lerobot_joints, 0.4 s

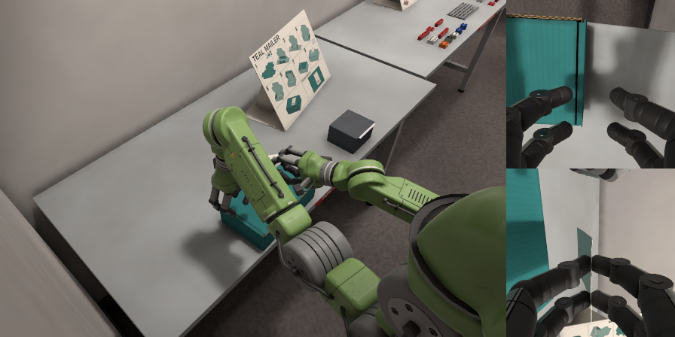R joints -38 -24 81 42 -4 -37 25, 598 167 200, 80 47 -38, 33 19 93, 0, tips 19 -5 147, 18 7 147, -18 6 146, -18 -6 146. L joints 13 6 67 42 65 -154 -8, 549 311 160, 0 0 -100, -50 87 0, 32, tips 18 24 146, 18 -24 147, -18 -25 146, -18 24 147. Torso joints 771. Base. Camera 0 452 893, 64 -23 -73, -36 -93 -2
{"right_j1.pos": -38.2, "right_j2.pos": -23.7, "right_j3.pos": 80.8, "right_j4.pos": 42.1, "right_j5.pos": -4.3, "right_j6.pos": -37.5, "right_j7.pos": 24.6, "right_grip.pos": 0, "right_thumb_x.pos": 18.6, "right_thumb_y.pos": -4.7, "right_thumb_z.pos": 146.8, "right_index_x.pos": 18.4, "right_index_y.pos": 6.7, "right_index_z.pos": 146.8, "right_middle_x.pos": -18.4, "right_middle_y.pos": 5.7, "right_middle_z.pos": 146.3, "right_ring_x.pos": -18.4, "right_ring_y.pos": -6.1, "right_ring_z.pos": 145.6, "left_j1.pos": 13.5, "left_j2.pos": 5.9, "left_j3.pos": 67.1, "left_j4.pos": 42.2, "left_j5.pos": 65.0, "left_j6.pos": -154.0, "left_j7.pos": -8.4, "left_grip.pos": 26, "left_thumb_x.pos": 18.5, "left_thumb_y.pos": 24.3, "left_thumb_z.pos": 146.4, "left_index_x.pos": 18.4, "left_index_y.pos": -24.0, "left_index_z.pos": 146.9, "left_middle_x.pos": -18.4, "left_middle_y.pos": -24.7, "left_middle_z.pos": 146.4, "left_ring_x.pos": -18.4, "left_ring_y.pos": 24.2, "left_ring_z.pos": 146.7, "t1.pos": 771.1, "forward.pos": 0.0, "left.pos": 0.0, "turn_left.pos": 0.0}

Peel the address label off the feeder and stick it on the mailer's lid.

{"right_j1.pos": -38.0, "right_j2.pos": -24.1, "right_j3.pos": 81.0, "right_j4.pos": 42.4, "right_j5.pos": -3.9, "right_j6.pos": -37.3, "right_j7.pos": 24.2, "right_grip.pos": 0, "right_thumb_x.pos": 18.6, "right_thumb_y.pos": 5.3, "right_thumb_z.pos": 142.3, "right_index_x.pos": 18.4, "right_index_y.pos": -7.3, "right_index_z.pos": 139.9, "right_middle_x.pos": -18.4, "right_middle_y.pos": -6.9, "right_middle_z.pos": 140.3, "right_ring_x.pos": -18.4, "right_ring_y.pos": 4.4, "right_ring_z.pos": 140.7, "left_j1.pos": 13.5, "left_j2.pos": 5.9, "left_j3.pos": 67.1, "left_j4.pos": 42.2, "left_j5.pos": 65.0, "left_j6.pos": -154.0, "left_j7.pos": -8.4, "left_grip.pos": 26, "left_thumb_x.pos": 18.5, "left_thumb_y.pos": 24.9, "left_thumb_z.pos": 146.4, "left_index_x.pos": 18.4, "left_index_y.pos": -24.1, "left_index_z.pos": 146.8, "left_middle_x.pos": -18.4, "left_middle_y.pos": -24.8, "left_middle_z.pos": 146.3, "left_ring_x.pos": -18.4, "left_ring_y.pos": 24.3, "left_ring_z.pos": 146.6, "t1.pos": 771.1, "forward.pos": 0.0, "left.pos": 0.0, "turn_left.pos": 0.0}
